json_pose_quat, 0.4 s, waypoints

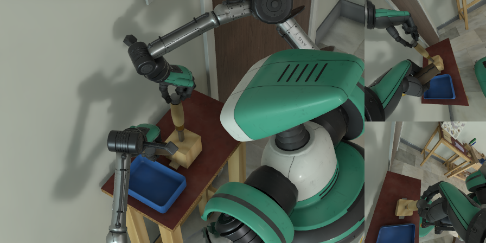R 471 -48 264, 5 12 -99, -39 -91 -12, 25, tips 17 26 124, 23 68 126, 6 64 125, -10 42 56, -22 42 51. L 424 117 223, 0 0 -100, -39 92 0, 0, tips 16 -41 123, 22 -52 124, 5 -47 123, -13 -47 122, -28 -50 109. Base. Camera -262 740 1493, 42 -46 -78, -80 -59 -9
{"right": {"position": [0.471, -0.048, 0.264], "rotation": [0.061, -0.977, 0.202, -0.012], "gripper": 0.025, "thumb": [0.017, 0.026, 0.124], "index": [0.023, 0.068, 0.126], "middle": [0.006, 0.064, 0.125], "ring": [-0.010, 0.042, 0.056], "little": [-0.022, 0.042, 0.051]}, "left": {"position": [0.424, 0.117, 0.223], "rotation": [0.001, -0.199, 0.980, 0.001], "gripper": 0.000, "thumb": [0.016, -0.041, 0.123], "index": [0.022, -0.052, 0.124], "middle": [0.005, -0.047, 0.123], "ring": [-0.013, -0.047, 0.122], "little": [-0.028, -0.050, 0.109]}, "base": [0.000, 0.000, 0.000]}

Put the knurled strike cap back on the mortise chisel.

{"right": {"position": [0.472, -0.049, 0.262], "rotation": [0.082, -0.968, -0.234, 0.024], "gripper": 0.036, "thumb": [0.016, 0.021, 0.124], "index": [0.023, 0.072, 0.125], "middle": [0.006, 0.072, 0.125], "ring": [-0.010, 0.040, 0.060], "little": [-0.021, 0.040, 0.056]}, "left": {"position": [0.424, 0.117, 0.224], "thumb": [0.015, -0.052, 0.118], "index": [0.021, -0.045, 0.122], "middle": [0.004, -0.046, 0.122], "little": [-0.027, -0.049, 0.108]}}
